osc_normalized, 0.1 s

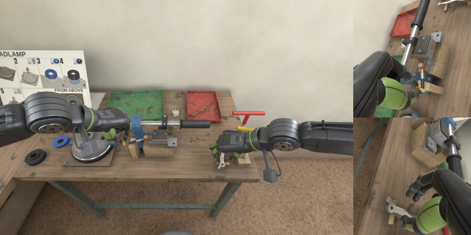R 391 -168 845, 18 -6 -98, 30 95 0, 33, tips 15 23 125, 24 71 125, 6 71 125, -10 40 66, -21 39 59. L 395 171 943, 8 7 -99, -71 71 -1, 0, tips 16 -38 125, 17 -56 125, 7 -45 62, -10 -43 56, -22 -42 51. Base. Head 0 47. Camera 102 0 1355, 68 0 -73, 0 -100 0

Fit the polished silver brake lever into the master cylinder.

[-0.002, 0.000, -0.004, 0.000, 0.000, 0.000, 0.31, 0.000, 0.000, 0.000, 0.000, 0.000, 0.000, 0.000, 0.000, 0.000, 0.000, 0.000, 0.000, 0.000, 0.000, 0.000, 0.000, 0.000, 0.000, 0.000, 0.000, 0.000, 1.00, 0.000, 0.000, 0.000, 0.000, 0.000, 0.000, 0.000, 0.000, 0.000, 0.000, 0.000, 0.000, 0.000, 0.000, 0.000, 0.000, 0.000, 0.000, 0.000, 0.000]
